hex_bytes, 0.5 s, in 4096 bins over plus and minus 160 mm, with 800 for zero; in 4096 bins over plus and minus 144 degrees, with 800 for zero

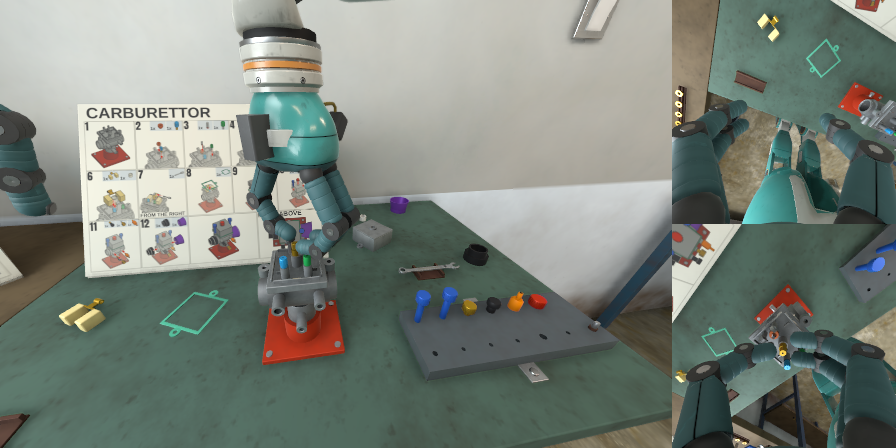R -40 140 209, 0 100 1, 85 0 -52, 13, tips 0 -16 130, 12 14 130, -12 15 131. L -272 62 132, 0 100 1, 88 0 48, 80, tips 0 49 146, 12 -48 146, -12 -48 146. Base. Head -9 29. Camera 281, 0 48 88, 100 0 0

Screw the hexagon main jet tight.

7E17B77FA7FF8034A7E548008008008008008008008008008008008008008008005C5800800800800800800800800800800800800800800
